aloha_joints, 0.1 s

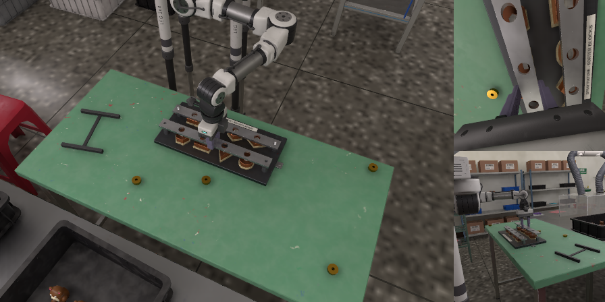R joints -77 90 90 109 -89 -90 72, 681 180 72, 1 0 -100, -97 24 -1, 35. Torso joints 615. Base. Camera 1381 355 1023, -57 -11 -81, -19 98 0
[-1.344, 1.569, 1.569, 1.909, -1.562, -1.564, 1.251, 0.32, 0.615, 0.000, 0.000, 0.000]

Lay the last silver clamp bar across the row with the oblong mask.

[-1.344, 1.561, 1.577, 1.909, -1.552, -1.560, 1.251, 0.00, 0.615, 0.000, 0.000, 0.000]
